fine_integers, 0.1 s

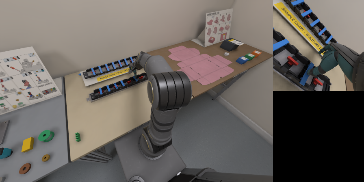R 493 -100 902, 4 0 -100, 100 0 4, 44, tips 13 0 104, 12 78 105, 6 36 62. Base. Head -27 52. Camera 6 124 1375, 55 -29 -78, -46 -89 0
49300,-9955,90153,22016,22030,374,4406,1264,34,10442,1216,7769,10511,553,3631,6221,0,0,0,-4772,9017

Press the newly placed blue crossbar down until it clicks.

49223,-9905,88834,22008,22022,377,4393,1257,79,10449,1222,7743,10507,554,3632,6233,16,-1,4,-4770,9016
